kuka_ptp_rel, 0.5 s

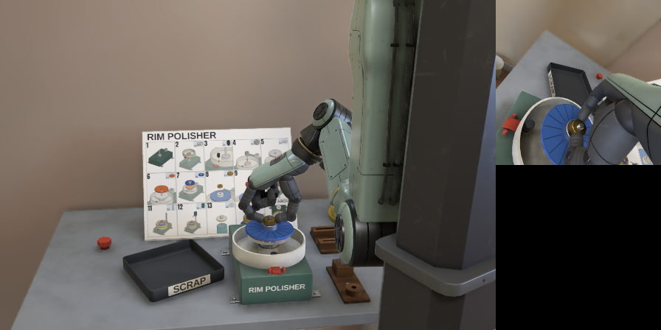R joints 30 -11 123 38 -101 -71, 397 -34 133, 2 0 -100, 62 78 1, 12, tips 22 35 129, 23 77 131, 8 54 75, -13 51 67. Torso joints 765. Base. Camera -481 570 643, 80 -50 -34, -53 -85 1

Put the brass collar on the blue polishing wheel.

PTP_REL {A1 -9.92, A2 3.78, A3 3.88, A4 -3.79, A5 1.93, A6 15.69}
GRIP(24.6)
SET_thumb({thumb_x -0.1, thumb_y -10.4, thumb_z 1.3})
SET_index({index_x -1.2, index_y 11.4, index_z 0.4})
SET_middle({middle_x 0.0, middle_y -1.6, middle_z 7.6})
SET_ring({ring_x 0.0, ring_y -3.1, ring_z 7.0})
